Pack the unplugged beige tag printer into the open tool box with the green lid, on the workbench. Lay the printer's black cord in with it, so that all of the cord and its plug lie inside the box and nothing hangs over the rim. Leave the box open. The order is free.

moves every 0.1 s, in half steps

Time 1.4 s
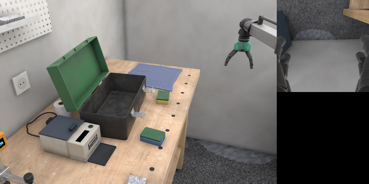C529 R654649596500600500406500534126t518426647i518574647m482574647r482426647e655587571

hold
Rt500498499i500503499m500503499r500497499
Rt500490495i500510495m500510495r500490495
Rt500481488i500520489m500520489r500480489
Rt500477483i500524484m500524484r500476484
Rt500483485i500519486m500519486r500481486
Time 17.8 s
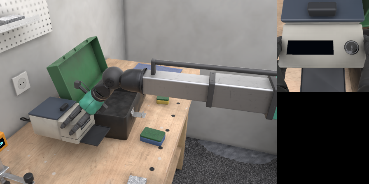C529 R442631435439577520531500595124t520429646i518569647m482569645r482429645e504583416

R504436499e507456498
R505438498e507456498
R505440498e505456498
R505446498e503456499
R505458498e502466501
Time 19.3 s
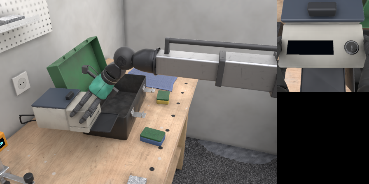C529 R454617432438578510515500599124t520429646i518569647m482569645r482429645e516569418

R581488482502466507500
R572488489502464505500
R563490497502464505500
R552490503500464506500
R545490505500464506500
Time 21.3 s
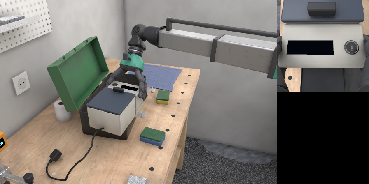C529 R486616459476578443407497536124t520429646i518569647m482569645r482429645e521568479

R483490591497482503500e450508601
R485490590495484502500e452508602
R485490590496486501500e456510601
R489490592496490501500e461508599
R489490592495492502500e468508599
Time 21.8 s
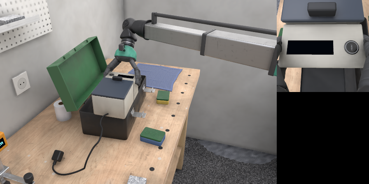C529 R481617484484579440403498522124t520429646i518569647m482569645r482429645e510568504

R494490591e475510597
R494490591496498501500e479508596
R495488592e480508595
R495488592e484508594
R496490583e487508586
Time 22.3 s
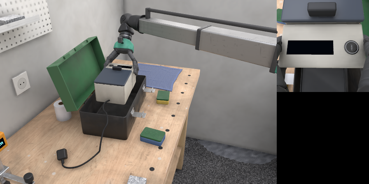C529 R478616509486579440402498520124t520429646i518569647m482569645r482429645e505568528

R498490573497502503500e489510579
R498488559e490508564
R500488542e490508552
R502488524e493510533
Re494510517
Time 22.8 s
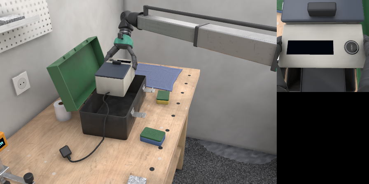C529 R477617523485579440402497520124t520429646i518569647m482569645r482429645e504568542

Re494510511
R504490499494500500500e495510509
R504490501492500499500e494510511
R502490501492500499500e498510518
Re500508513
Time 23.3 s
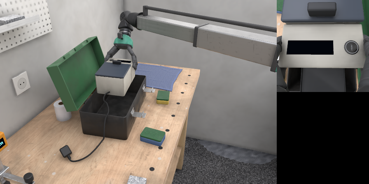C529 R477617523486578439402499520124t520429646i518569647m482569645r482429645e503568542

R504488499493500502500
hold
hold
R502490501
R502496501e499512510
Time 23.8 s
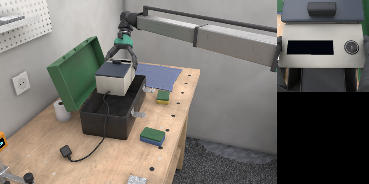C529 R477617523486577438402499520124t520429646i518569647m482569645r482429645e503568543

R502508501494500500500e500524511
R504522501e501534509
R502534501e502540505
R504542499e502544501
R503542499e502544501
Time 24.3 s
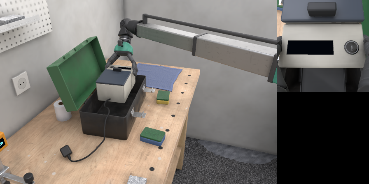C529 R477627523487578439402500520124t520429646i518569647m482569645r482429645e503577542

R504540501e502544505
R503540503e502542505
R504538501e504544506
R504540501e502544505
R504540501e503542503
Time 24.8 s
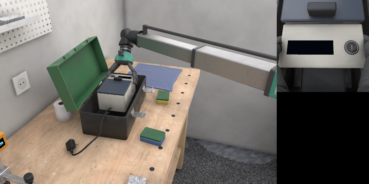C529 R477639523487578438402500520124t520429646i518569647m482569645r482429645e503590542

R504540501e503542503
R502540501e503542503
R502540501e503544503
R502538501e502544505
R504530501e503544510
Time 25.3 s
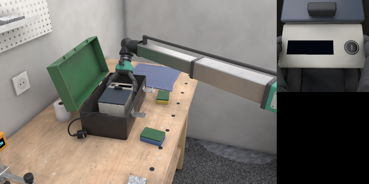C529 R477652523487578438402500520124t520429646i518569647m482569645r482429645e503602543

R504518501e505534510
Re502516501
hold
hold
hold
hold
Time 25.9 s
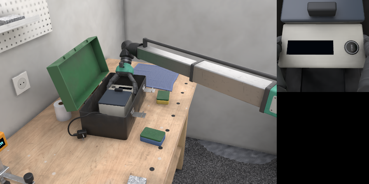C529 R477654523487576437402500520124t520429646i518569647m482569645r482429645e503606544

R502498501e503506503
R502502501e502510494
R502502501e502510494
R502500501e505506493
Re505504491
hold
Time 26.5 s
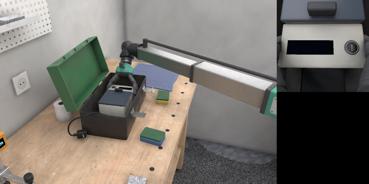C529 R477654523487576437402500520124t520429646i518569647m482569645r482429645e503607544

hold
hold
R499492504496500501500
hold
hold
hold
